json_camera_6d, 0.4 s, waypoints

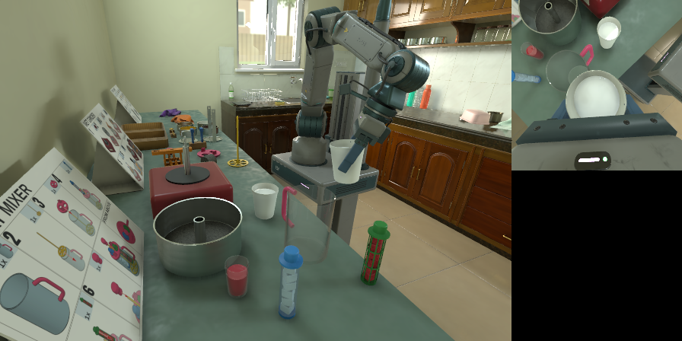R 216 -23 647, -40 79 46, 31 -36 88, 74. Base. Camera 447, 1 -93 -38
{"arm": {"position": [0.216, -0.023, 0.647], "rotation": [-0.866, -0.490, 0.101, 0.306, -0.358, 0.882], "gripper": 0.074}, "base": [0.000, 0.000, 0.000]}

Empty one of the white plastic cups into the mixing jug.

{"arm": {"position": [0.217, 0.010, 0.592], "rotation": [-0.919, -0.390, 0.063, 0.215, -0.361, 0.907], "gripper": 0.068}, "base": [0.000, 0.000, -0.001]}
